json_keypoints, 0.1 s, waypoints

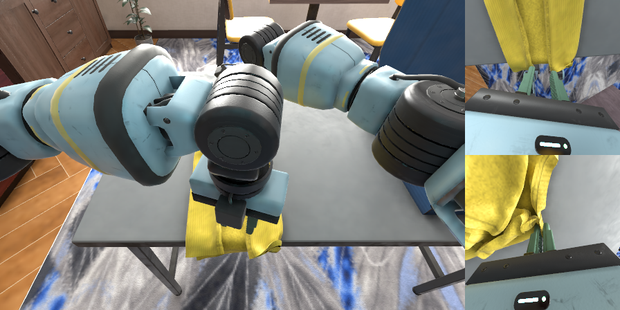R 719 -59 27, 23 0 -97, 97 7 23, 5. L 380 -9 85, 0 0 -100, -30 -95 0, 31. Base. Head 0 49. Camera 224 0 421, 66 0 -75, 0 -100 0
{"right": {"points": [690.8, -58.7, 143.6, 707.0, -60.0, 24.0, 730.8, -58.2, 29.8]}, "left": {"points": [379.5, -8.6, 204.7, 372.0, -33.0, 84.7, 387.4, 15.6, 84.7]}, "base": [0.0, 0.0, 0.000], "head": [-0.002, 0.852]}

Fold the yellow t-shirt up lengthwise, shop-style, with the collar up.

{"right": {"points": [690.8, -58.8, 143.9, 707.8, -60.1, 24.5, 729.7, -58.5, 29.8]}, "left": {"points": [404.5, 14.9, 216.8, 392.7, -10.0, 96.8, 416.5, 39.6, 96.8]}, "base": [-0.2, 0.0, 0.000], "head": [-0.002, 0.856]}
